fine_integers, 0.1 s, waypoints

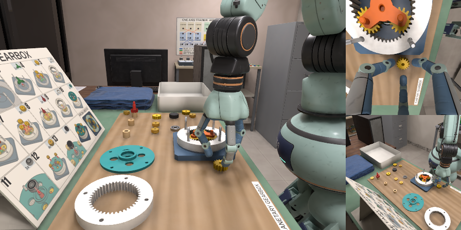R 262 250 44, 0 0 -100, -96 27 0, 43, tips 0 -29 147, 26 15 147, -26 15 147. Base. Camera 286 726 288, 18 -93 -31, -98 -19 1
26171,25049,4440,18910,-25043,-38,4275,0,-2897,14722,2554,1473,14704,-2568,1487,14671,0,0,0

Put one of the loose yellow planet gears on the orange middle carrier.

26153,25026,4184,18875,-25093,-56,4269,0,-2872,14702,2570,1470,14699,-2510,1443,14708,24,30,3
